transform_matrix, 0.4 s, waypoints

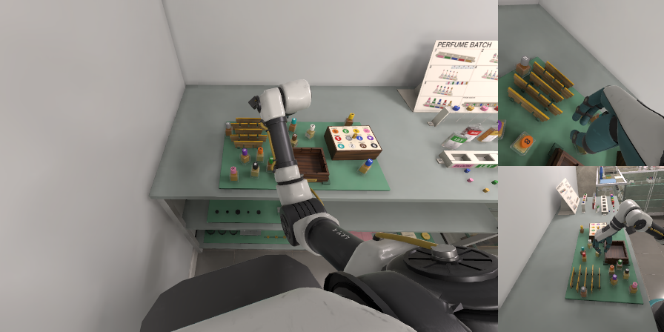R 575 -266 144, 0 0 -100, 98 -19 0, 14, tips 15 32 125, 24 60 126, 6 61 126, -10 40 66, -22 39 60. Base. Camera 66 -24 656, 57 -16 -80, -28 -96 0
matrix: 0.185 0.983 -0.004 0.575 0.983 -0.185 0.001 -0.266 0.000 -0.004 -1.000 0.144; gripper: 0.014; thumb: 0.015 0.032 0.125; index: 0.024 0.060 0.126; middle: 0.006 0.061 0.126; ring: -0.010 0.040 0.066; little: -0.022 0.039 0.060
base: 0.000 0.000 0.000

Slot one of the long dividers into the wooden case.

matrix: 0.296 0.955 -0.005 0.644 0.955 -0.296 -0.005 -0.206 -0.007 -0.004 -1.000 0.101; gripper: 0.012; thumb: 0.015 0.033 0.125; index: 0.024 0.061 0.126; ring: -0.010 0.041 0.067; little: -0.021 0.040 0.061
base: 0.000 0.000 0.001
